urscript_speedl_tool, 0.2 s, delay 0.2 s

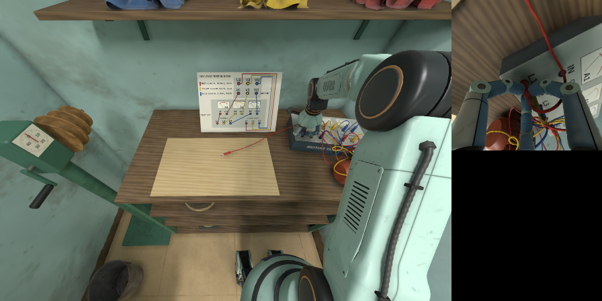R 373 526 500, 18 98 10, 88 -21 42, 7, tips 0 -13 132, 9 7 132, -10 5 131. Base. Camera 1521, 0 80 60, 100 0 0

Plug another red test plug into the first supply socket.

speedl(in_tool([0.000, -0.006, -0.024, 0.00, 0.00, 0.00]), a=5)
rq_move(230)
set_thumb([0.000, -0.064, 0.030])
set_index([0.078, 0.045, 0.049])
set_middle([-0.073, 0.042, 0.047])
set_base([0.000, 0.000, 0.00])
